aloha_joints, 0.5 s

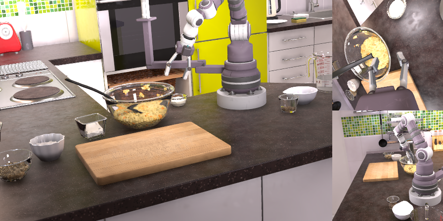R joints -9 23 -27 108 24 49 -63, 212 -153 155, -13 -42 -90, -50 81 -31, 48. Camera 1561 387 480, -88 -38 -29, -38 92 -7
[-0.165, 0.401, -0.474, 1.893, 0.420, 0.850, -1.104, 0.52]

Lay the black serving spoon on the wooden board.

[-0.048, 0.582, -0.427, 1.876, 0.290, 0.695, -1.008, 0.52]
